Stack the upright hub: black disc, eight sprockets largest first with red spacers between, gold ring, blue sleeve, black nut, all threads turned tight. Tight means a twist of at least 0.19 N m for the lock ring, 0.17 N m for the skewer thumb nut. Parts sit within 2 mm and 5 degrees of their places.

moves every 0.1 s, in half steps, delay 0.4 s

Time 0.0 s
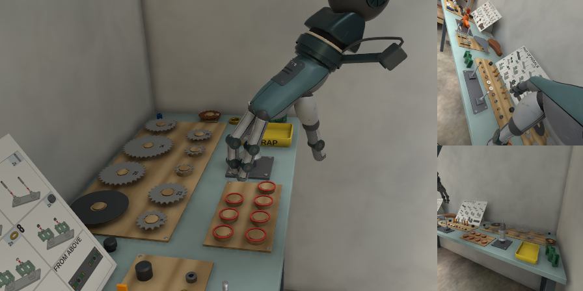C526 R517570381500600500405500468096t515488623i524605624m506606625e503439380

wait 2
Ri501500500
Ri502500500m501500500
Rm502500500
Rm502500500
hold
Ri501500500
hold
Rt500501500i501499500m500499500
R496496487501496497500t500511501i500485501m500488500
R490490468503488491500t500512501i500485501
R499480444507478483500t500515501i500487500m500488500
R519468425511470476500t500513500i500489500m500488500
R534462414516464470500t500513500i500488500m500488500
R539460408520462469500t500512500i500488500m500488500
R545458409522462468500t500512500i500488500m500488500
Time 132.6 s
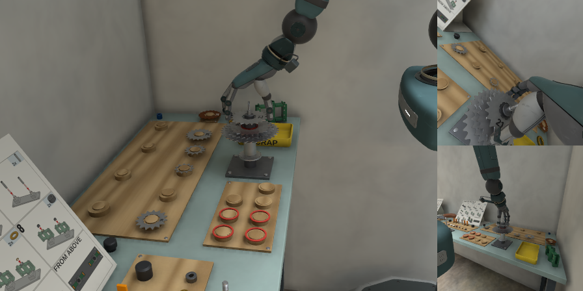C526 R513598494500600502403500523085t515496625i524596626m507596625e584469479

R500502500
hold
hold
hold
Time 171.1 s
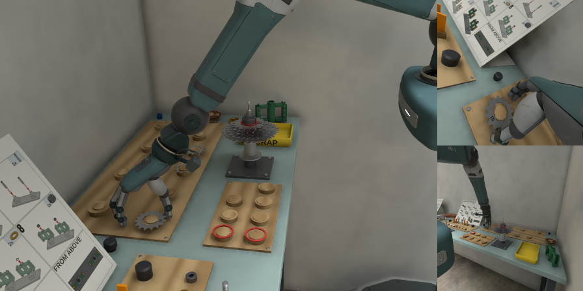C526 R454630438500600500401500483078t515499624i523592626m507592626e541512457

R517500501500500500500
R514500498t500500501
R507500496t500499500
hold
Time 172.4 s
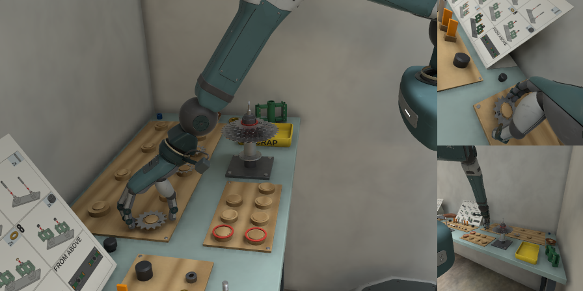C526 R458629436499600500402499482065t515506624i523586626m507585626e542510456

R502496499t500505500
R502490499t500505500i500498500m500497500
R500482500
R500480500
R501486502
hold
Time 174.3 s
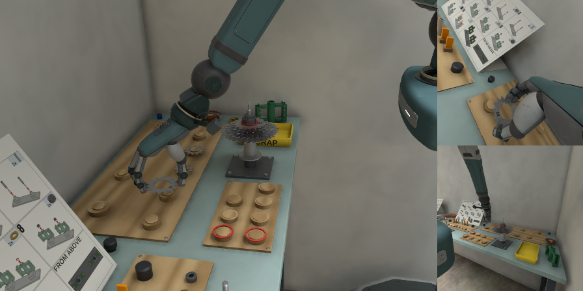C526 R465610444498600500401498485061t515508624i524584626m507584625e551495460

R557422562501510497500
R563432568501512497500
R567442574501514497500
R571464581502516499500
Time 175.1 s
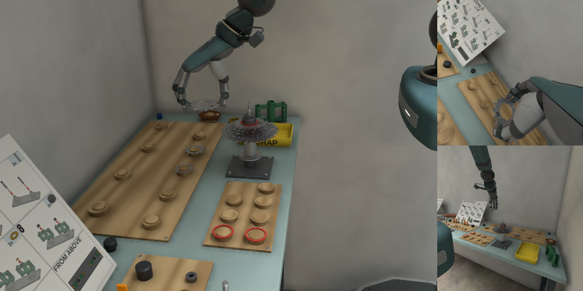C526 R489578469498600502400498500061t515508624i524584626m507584625e584469470

R565546576502520499500
R543558552
R518566526501506497500
R504558511
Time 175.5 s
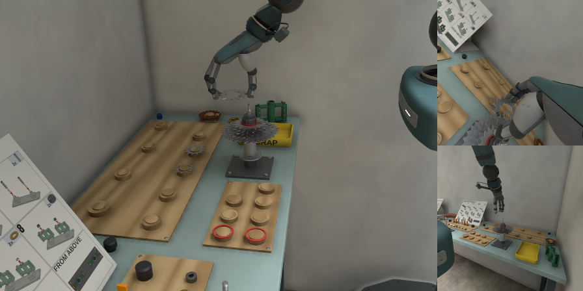C526 R505581485499600502401499514061t515508624i524584626m507584625e595465473

R502540506
R503520501
R500508500
hold
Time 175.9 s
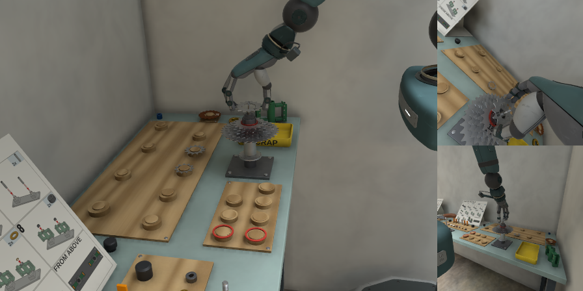C526 R513593494500600503402499522061t515508624i524584626m507584625e590467477

hold
R500502500
R500506500
R500508500
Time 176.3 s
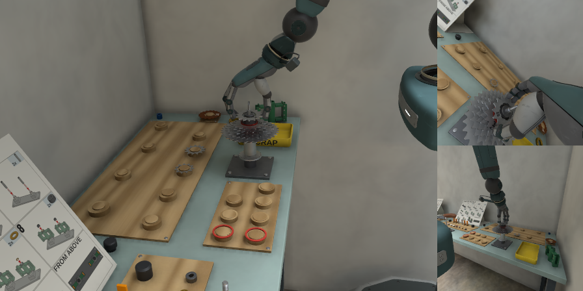C526 R513597494500600503402499522061t515508624i524584626m507584625e585469478

R500506500
R500504500
hold
R500502500
R500502500
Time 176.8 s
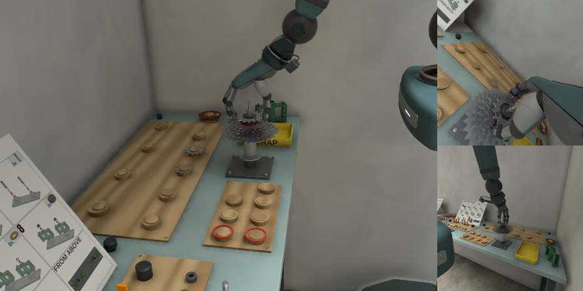C526 R513598494500600503402499522061t515508624i524584626m507584625e584469479

R500502500
R500502500
R500502500
hold
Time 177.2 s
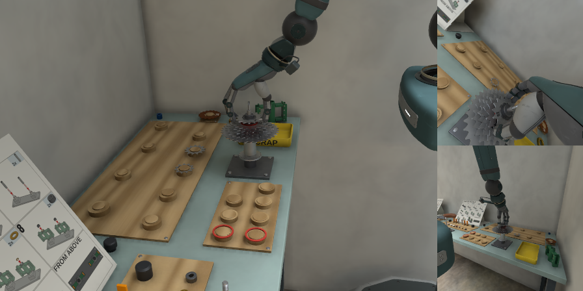C526 R513599494500600503402499522061t515508624i524584626m507584625e583470479

hold
R500502500498502501500
R501502502498504501500
R501502502496504501500
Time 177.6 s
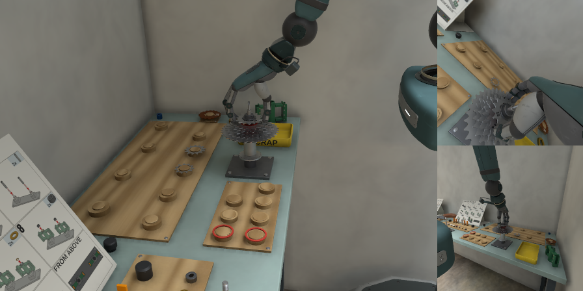C526 R513600494500600503402499522061t515508624i524584626m507584625e583470479

R500502500496504501500
R500502500
hold
R501500502500500500500
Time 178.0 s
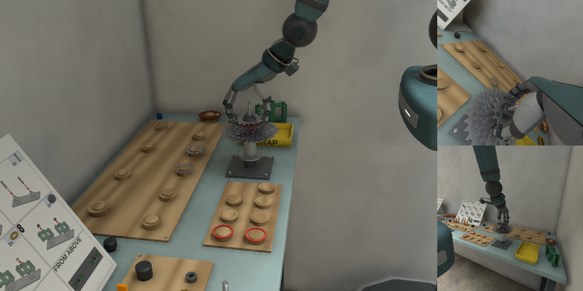C526 R513600494500600502403499523061t515508624i524584626m507584625e583470479

hold
R500500500t500504500m500498500
Rt500501500i500499500m500499500
Rt500499500i500501500m500501500
Rt500497500i500504500m500503500
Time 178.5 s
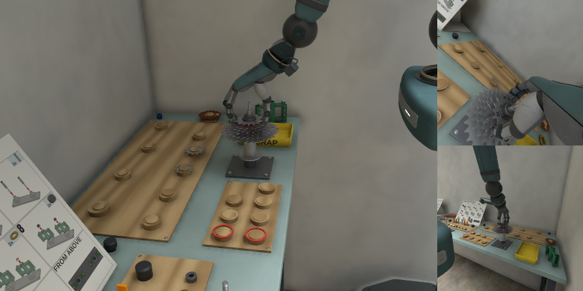C526 R513600494499600501403499525061t515508624i524584626m507584625e582470479

Rt500495500i500506500m500506500
Rm500505500
Rt500498500m500504500
hold
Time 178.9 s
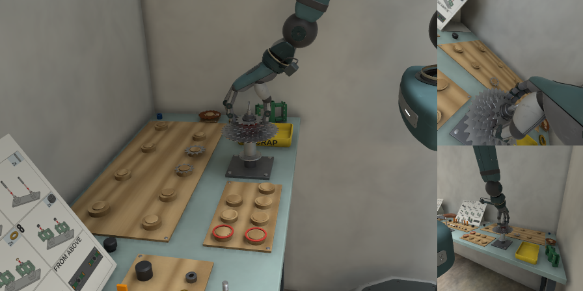C526 R513600494499600501403499525063t515506624i524584626m507584625e582470479

R500498500
R500484500
R500472500
R500478500
hold
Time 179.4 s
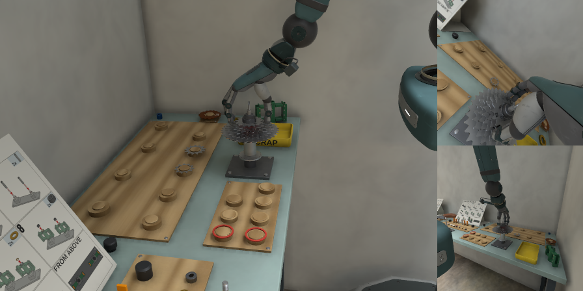C526 R513600494499600501403499525072t515503624i524590626m507590625e582470479

hold
hold
R495500478500494500500t500506500i500496500m500495500
R488502454500488500500
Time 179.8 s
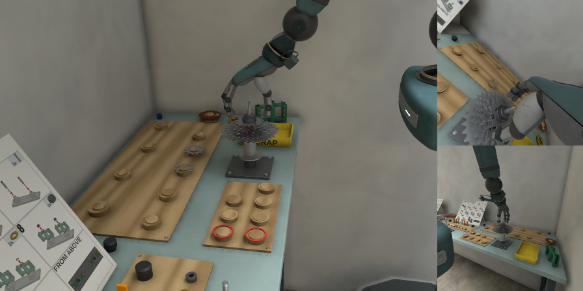C526 R513596494499600501403499525072t515503624i524590626m507590625e586469478

R482504430500482500500t500506500m500495500
R477508413500478500500t500505500i500496500m500495500
R476512403498476501500t500504500i500496500m500496500
R474516397498474501500i500496500
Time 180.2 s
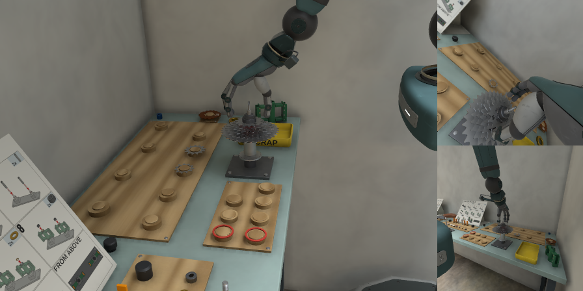C526 R512596493499600501403499523071t515504624i524589626m507589626e586469478

R474522397498474501500t500503500i500499500
R474528397498476501500t500509500i500497500m500496499
R477534398498476501500t500501500i500499500m500499500
R478540402499478503500
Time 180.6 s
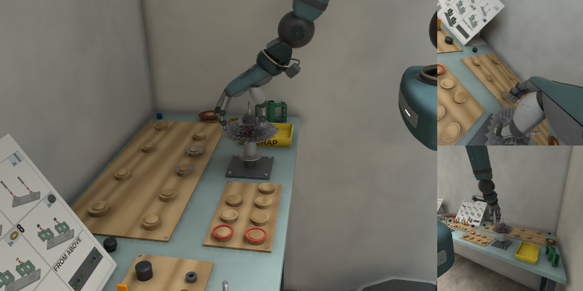C526 R508598476499600501400499508058t515510624i524584626m507583626e582470473

R477550407498480501500t500496500
R478556410498482501500m500501500
R480560414498482501500
R482562415498484501500
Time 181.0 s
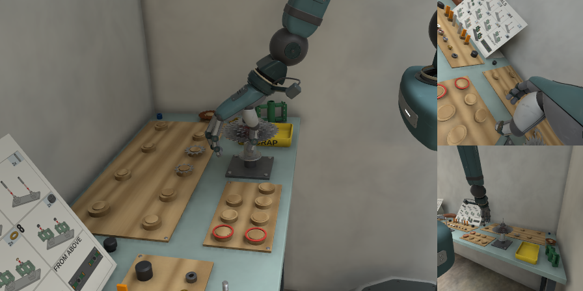C526 R502603456499600500400499490049t515516624i524581626m507580625e574474466

R483560424498486501500
R486556435498488501500
R491546459501492502500
R498538482
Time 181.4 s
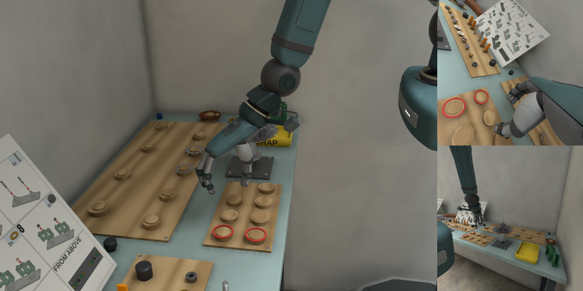C526 R497615437499600500403499477053t515513624i524581626m507581625e563483457

R501522496
hold
hold
R500498500500500500500
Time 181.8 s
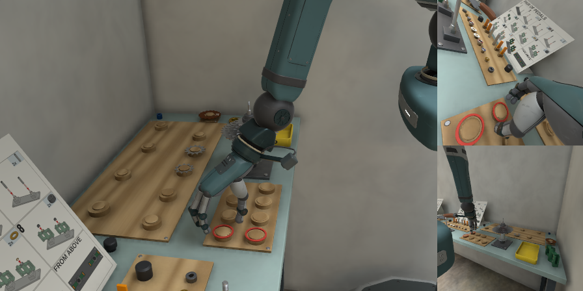C526 R494628424498600500405499468053t515513624i524581626m507581625e554495448

Rt500505500i500495500m500495500
hold
Rt500505500i500495500m500495500
Rt500504500i500494500m500495500
Rt500504500m500495500
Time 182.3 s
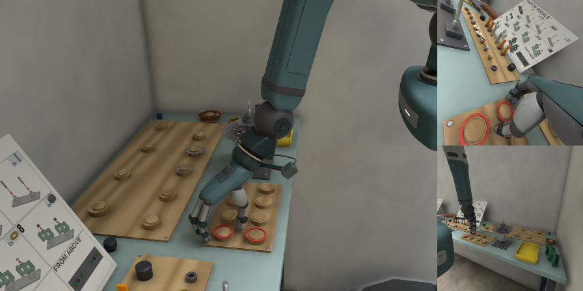C526 R494629424498600500405498468053t515513624i524581626m507581625e553496448

Rt500504500
Rt500502500m500499500
Rt500506499i500496499m500498499
Rt500509498i499494498m500496498
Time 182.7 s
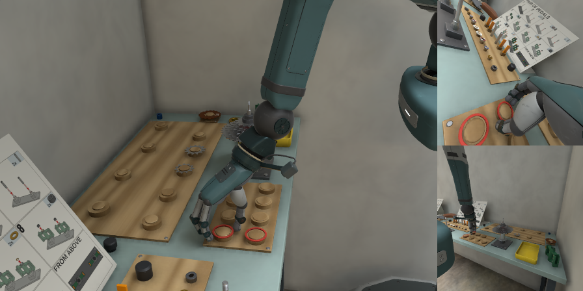C526 R494629424498600500405498468042t515518624i524575626m507575625e553496448

R500496500i499495499
R501490502t501509499i499495499m500495499
R502470506500502500500
R504450513t501510498i500494499
R510428532500506500500t501509498
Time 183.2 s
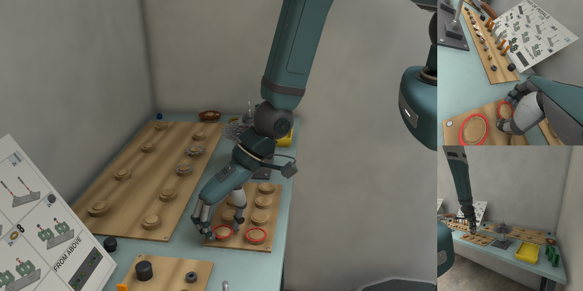C526 R494629424498600500405498468037t515520624i524572625m507572625e553496448

R514414550500510500500t500508499i500495500m500497500
R514408558500512500500t500506499i499496499
R515408560500512500500
R515408562502512499500t501505499i499497499m500498499
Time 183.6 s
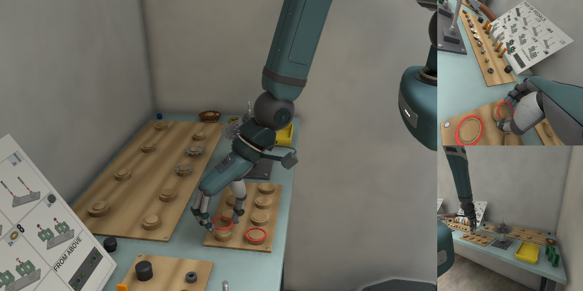C526 R495623425498600500405498469036t515520624i524571625m507571625e557491450

R516408566501514497500t501504500i500498500
R518410570499516498500
R517416576500516500500t500506499
R520426584502518499500i499497499
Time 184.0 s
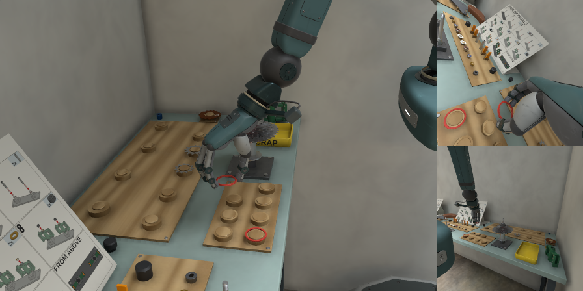C526 R498604436498600499403498476036t515520624i524571625m507572626e570477458

R522438592502520499500t500505499
R523460602501524497500
R526482609501526497500t501506499
R526510611502528499500t501508499i500496500m500497499
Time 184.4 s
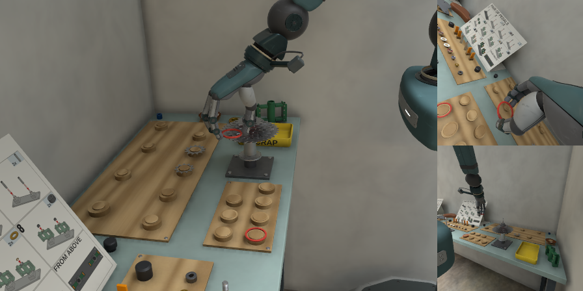C526 R502586450498600499401498487037t516520624i524572625m507572625e588467466

R526532609500528500500t501509499
R524546604502526499500i500495500m500496499
R521552594502524499500t500507499i499495499
R516562564t500506499i499496499m500497499
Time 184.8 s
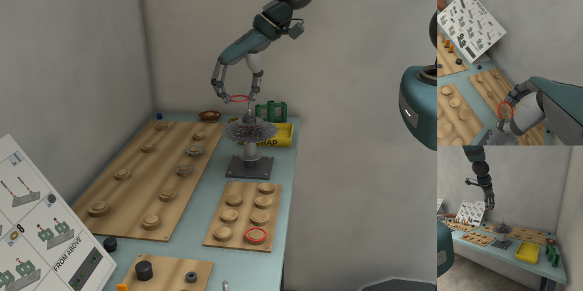C526 R507576470499600500400499504037t515520624i524572625m507572625e601464470

R508568531502506499500t500504499i499497499m500498499
R501558510t500503500m500499500
R499540504i500498500
R501520504t501507499i500497500m500498500
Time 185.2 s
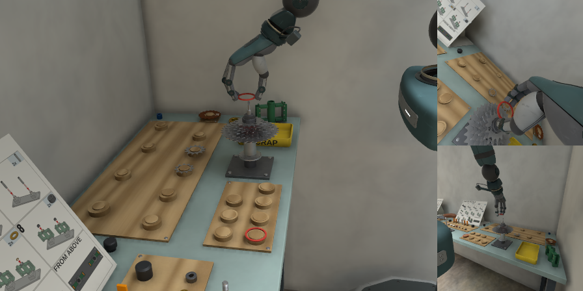C526 R512584490499600500403499523036t516520624i524571626m507572625e597465475

hold
Rt500506499
Rt500504499
Rt500502500i499498500m500499500
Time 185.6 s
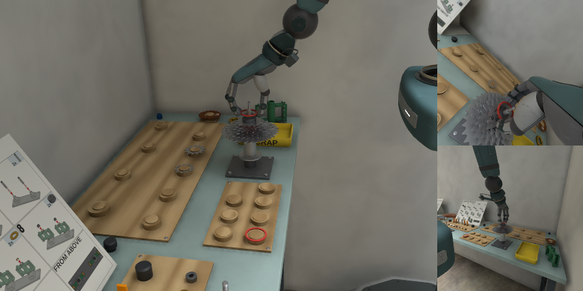C526 R513596494499600501403499525037t515519624i524571625m507572625e586468478

R502504499499502503500
R502508499497504503500
R501508502i500498499
Rt500502499
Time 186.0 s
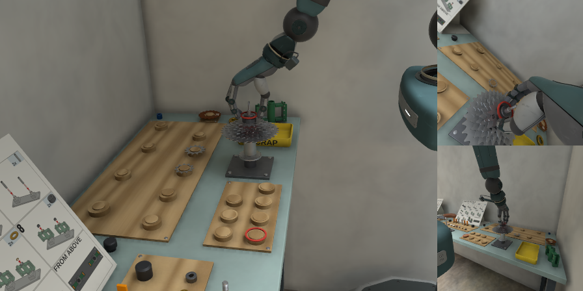C526 R513597494499600501403499525037t515520624i524572626m507572625e586469478

R500502500500500500500t500502500
hold
R500502500t501506499i500497499m500498499
Rt501508499m500497499
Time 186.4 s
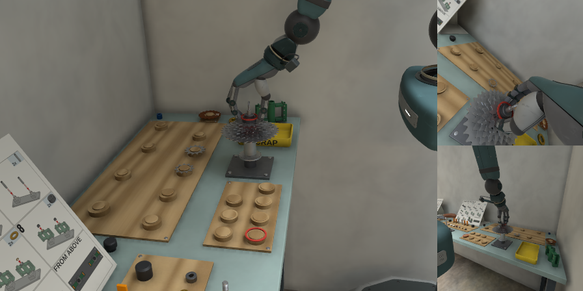C526 R513598494498600500404498527038t515519625i524572626m507572626e584469479

R500502500
R500502500i499496500
R500502500
hold
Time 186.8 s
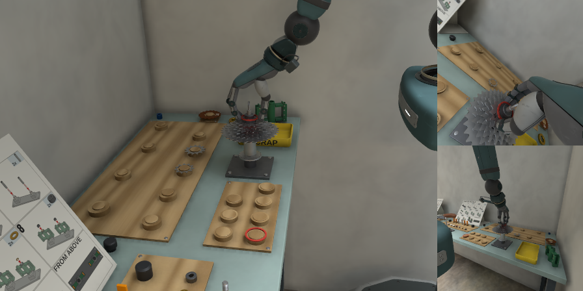C526 R513598494498600500404498527037t515519625i524571625m507572625e584469479

Rt500506499
Rt500505499i500497499
Rt500503500i500498500m500499500
Rt500501500i500499500
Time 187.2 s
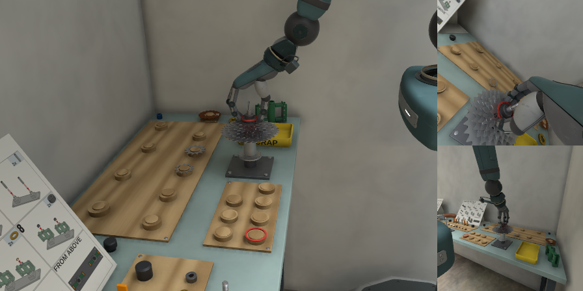C526 R513599494498600500404498527036t516520624i524571626m507572625e584470479

Rt500499500i500501500m500501500
Rt500497500i500503500m500503500
Rt500495500i500505500m500505500
Rt500493500i499508500m500508500
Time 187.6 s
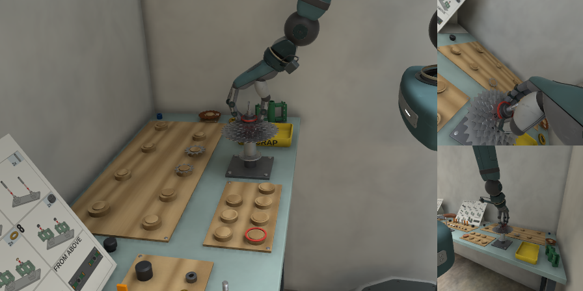C526 R513599494498600500404498527037t515520624i524572626m507572625e584470479

Rt500493500i500505500m500506500
Rt500498500m500503500
R500498500t500501500
R500484500
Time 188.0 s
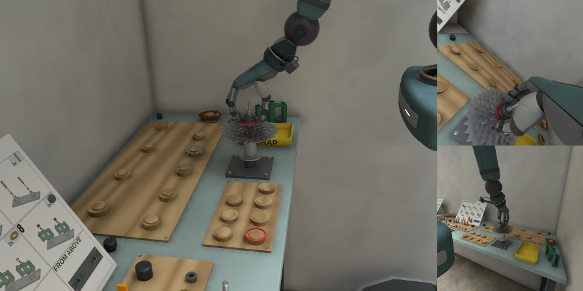C526 R513599494498600500404498527046t515515624i524577626m507577625e584470479

R500472500
R500478500
hold
hold
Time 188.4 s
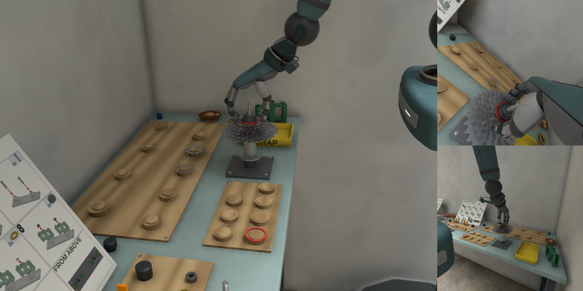C526 R513599494498600500404498527051t515513624i524579626m507580625e584470479

hold
R502474499t500494500i500506500m500505500
R497450503t500491500i500509500m500508500
R471442515500502500500t500492500m500508500
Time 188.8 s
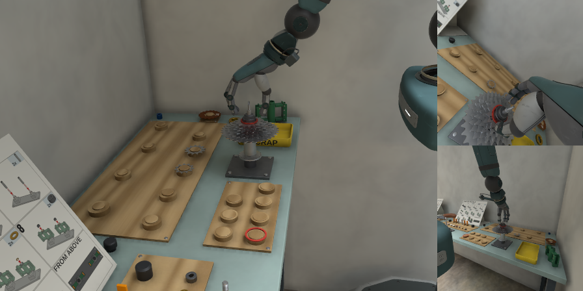C526 R513595494498600500404498527051t515514624i524579626m507580625e587468478

R442454530
R417478543499504498500
R407502550500506500500
R408528554
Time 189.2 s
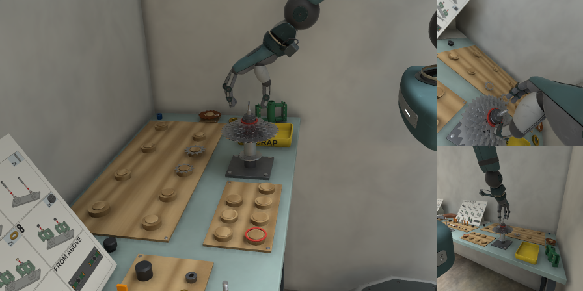C526 R511587495498600500404498528065t515507624i524587626m507587625e593466477

R414548552500504500500
R429570547500504500500
R447588539
R464602532501502502500
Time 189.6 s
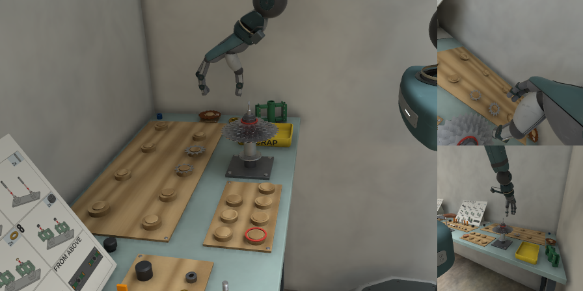C526 R495585504498600500405499530068t515505624i524588626m507588625e585469480

R477610526501502502500
R482610522501502502500
R485602519501502502500
R492582513
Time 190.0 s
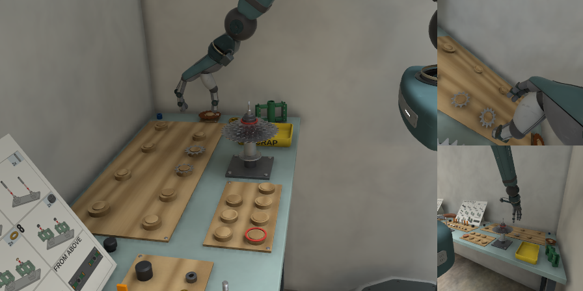C526 R480604514500600500406500533068t515505624i524588626m507588625e563484489

R496560508
R497534503500500500500
R494516502
R490506501
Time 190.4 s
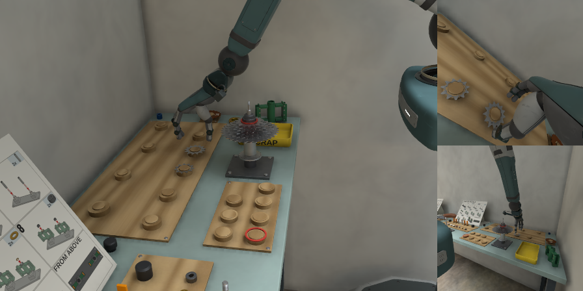C526 R477623517500600500406500534068t515505624i524588626m507588625e554496493

R487502500
R491500499
R498498494500498500500
R506500494t501503500
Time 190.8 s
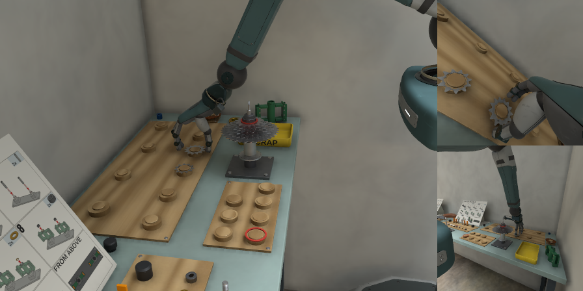C526 R476629518500600500406500535068t515505624i524588626m507588625e549503495

R515500495t501504500
R514500491501500502500
R511498488t500501500
R503498491500498500500t500499500
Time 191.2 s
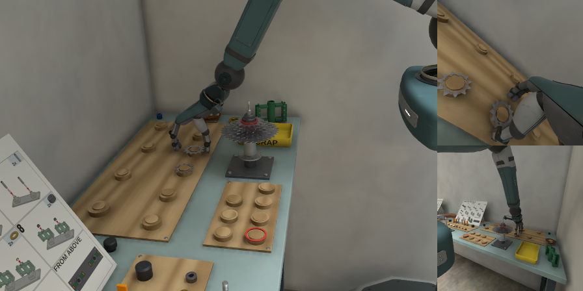C526 R475629517500600500406500534070t515504624i524588626m507588625e549503494

R501500496
hold
hold
R495496506
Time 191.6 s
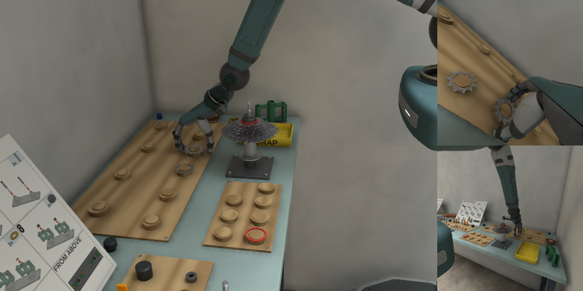C526 R477629515499600500406499533067t515506624i524588626m507588625e549502494

R490494509500502500500
R490500509
R491506505
R492506502
R492502502
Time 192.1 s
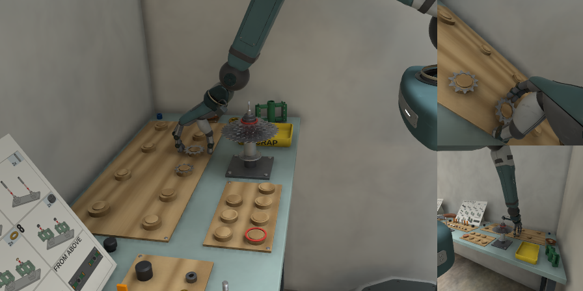C526 R476629515499600501406499533068t515505624i524588626m507588625e549502494

R495500504t500501500
R500500506
R509500503t500504501
R515498500
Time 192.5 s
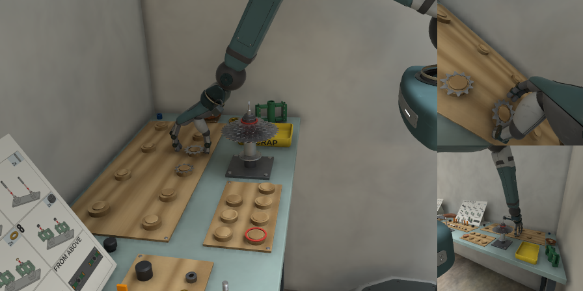C526 R475630517499600500406499534069t515504624i524588626m507588625e549503494

R514498490
R510500484t500500499
R505500488500498500500t500499500
hold
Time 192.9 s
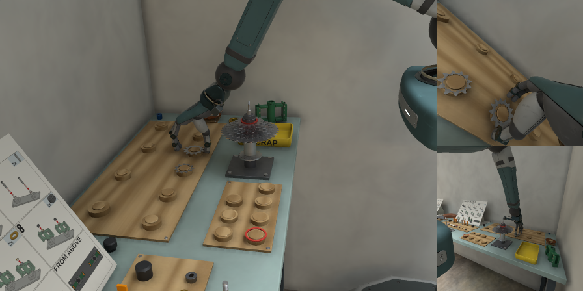C526 R475630517499600501406499534068t515505624i524588626m507588625e549503495

Rt500499500
hold
Rt500505500i500496500m500494500
Rt500501500i500501500m500499500
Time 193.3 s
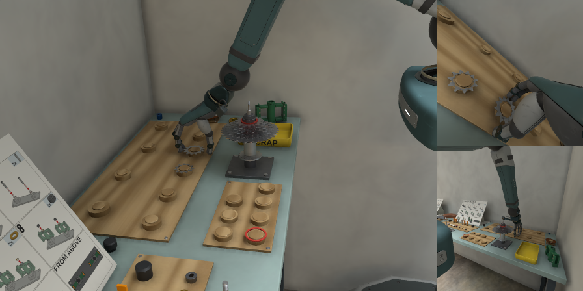C526 R477629515499600500406499533067t515506624i524588626m507588625e549502494

Rt500505500i499499500m500498500
Rt500504500i500496500m500495500
Ri500490500m500495500
Rt500504500i500496500m500495500
Rt500504500i500496500m500496500
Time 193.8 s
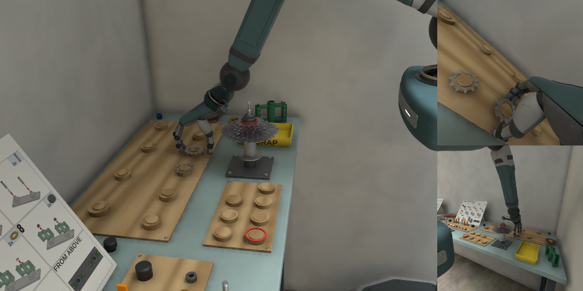C526 R477629515499600500406499533064t515507625i524587626m507586625e549502494

Rt500501500i500499500m500499500
Rt500503499i500497499m500498499
hold
Rt500505500i500497500m500497500
